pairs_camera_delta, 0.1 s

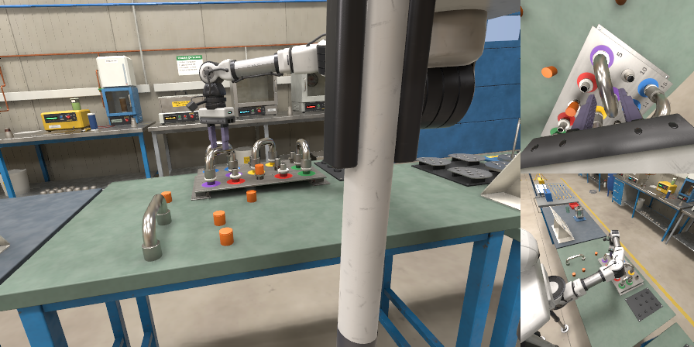R -133 -91 920, 5 96 29, -82 -12 56, 41. Base. Camera 313, -6 -96 -29

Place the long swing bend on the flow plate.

position x=-4 y=-14 z=-15 rotation rx=-0.1 ry=-1.2 rz=-0.4 | base forward=+0 left=+0 turn_left=+0.0
